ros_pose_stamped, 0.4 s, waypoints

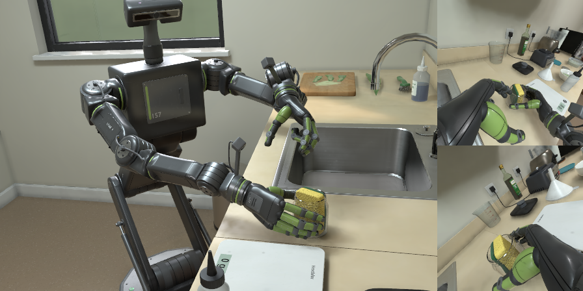R 788 17 58, 31 89 -34, 94 -33 0, 96, tips 15 -12 123, 21 102 125, 4 106 126, -13 104 122, -27 100 105. L 663 55 159, 26 -68 -68, -93 -37 1, 79, tips 15 0 124, 24 -94 126, 6 -94 125, -10 -40 66, -22 -39 59. Camera 1451 -561 572, -81 45 -38, 51 86 -7
right_pose: {position: {x: 0.7878, y: 0.0166, z: 0.0585}, orientation: {x: -0.668, y: -0.475, z: -0.467, w: 0.332}}
right_gripper: {position: 0.0960}
right_thumb: {thumb_x: 0.0150, thumb_y: -0.0116, thumb_z: 0.1232}
right_index: {index_x: 0.0214, index_y: 0.1024, index_z: 0.1252}
right_middle: {middle_x: 0.0041, middle_y: 0.1059, middle_z: 0.1257}
right_ring: {ring_x: -0.0129, ring_y: 0.1037, ring_z: 0.1219}
right_little: {little_x: -0.0269, little_y: 0.0995, little_z: 0.1048}
left_pose: {position: {x: 0.6632, y: 0.0553, z: 0.1591}, orientation: {x: 0.761, y: -0.513, z: 0.326, w: 0.226}}
left_gripper: {position: 0.0787}
left_thumb: {thumb_x: 0.0147, thumb_y: -0.0001, thumb_z: 0.1240}
left_index: {index_x: 0.0236, index_y: -0.0937, index_z: 0.1255}
left_middle: {middle_x: 0.0061, middle_y: -0.0937, middle_z: 0.1254}
left_ring: {ring_x: -0.0097, ring_y: -0.0402, ring_z: 0.0660}
left_little: {little_x: -0.0216, little_y: -0.0388, little_z: 0.0593}

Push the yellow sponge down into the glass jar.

right_pose: {position: {x: 0.7652, y: -0.0494, z: 0.0916}, orientation: {x: -0.668, y: -0.475, z: -0.467, w: 0.332}}
right_thumb: {thumb_x: 0.0150, thumb_y: -0.0128, thumb_z: 0.1227}
right_index: {index_x: 0.0214, index_y: 0.1054, index_z: 0.1243}
right_middle: {middle_x: 0.0042, middle_y: 0.1070, middle_z: 0.1255}
right_ring: {ring_x: -0.0121, ring_y: 0.1069, ring_z: 0.1220}
right_little: {little_x: -0.0280, little_y: 0.1038, little_z: 0.1027}
left_pose: {position: {x: 0.6520, y: 0.0591, z: 0.1620}, orientation: {x: 0.759, y: -0.514, z: 0.328, w: 0.228}}
left_gripper: {position: 0.0783}
left_thumb: {thumb_x: 0.0146, thumb_y: 0.0000, thumb_z: 0.1239}
left_middle: {middle_x: 0.0062, middle_y: -0.0939, middle_z: 0.1254}
left_ring: {ring_x: -0.0098, ring_y: -0.0402, ring_z: 0.0662}
left_little: {little_x: -0.0211, little_y: -0.0392, little_z: 0.0593}
